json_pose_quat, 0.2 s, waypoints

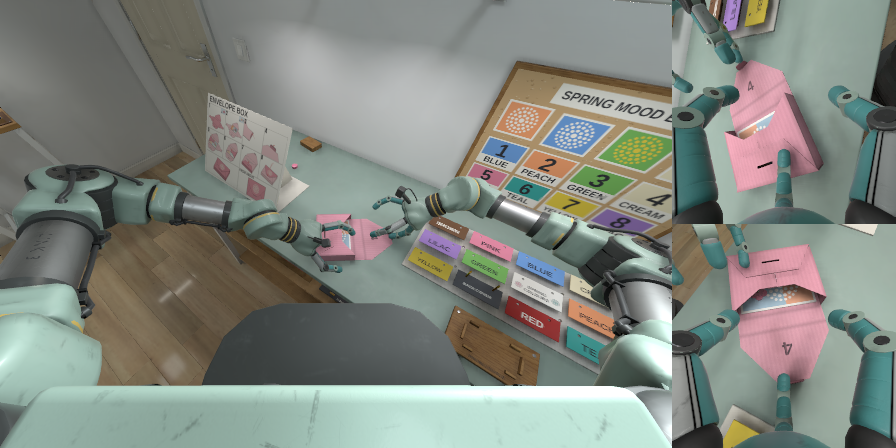R 514 -139 82, 13 72 -68, 80 -48 -36, 105, tips 0 -60 147, 52 30 147, -53 30 147. L 436 -4 77, 13 -70 -70, -99 -2 -16, 104, tips 0 60 147, 52 -30 147, -52 -30 147. Base. Head 0 52. Camera 101 -1 620, 61 0 -79, 0 -100 0
{"right": {"position": [0.514, -0.139, 0.082], "rotation": [0.328, -0.829, -0.390, -0.232], "gripper": 0.105, "thumb": [0.000, -0.060, 0.147], "index": [0.052, 0.030, 0.147], "middle": [-0.053, 0.030, 0.147]}, "left": {"position": [0.436, -0.004, 0.077], "rotation": [0.214, 0.637, -0.666, 0.323], "gripper": 0.104, "thumb": [0.000, 0.060, 0.147], "index": [0.052, -0.030, 0.147], "middle": [-0.052, -0.030, 0.147]}, "base": [0.000, 0.000, 0.000], "head": [0.000, 0.907]}

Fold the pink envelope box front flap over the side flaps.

{"right": {"position": [0.518, -0.173, 0.076], "rotation": [0.319, -0.834, -0.391, -0.223], "middle": [-0.053, 0.031, 0.146]}, "left": {"position": [0.431, -0.002, 0.074], "rotation": [0.201, 0.607, -0.693, 0.332], "gripper": 0.106, "thumb": [0.000, 0.060, 0.146], "index": [0.053, -0.031, 0.147], "middle": [-0.055, -0.029, 0.147]}, "head": [-0.002, 0.906]}
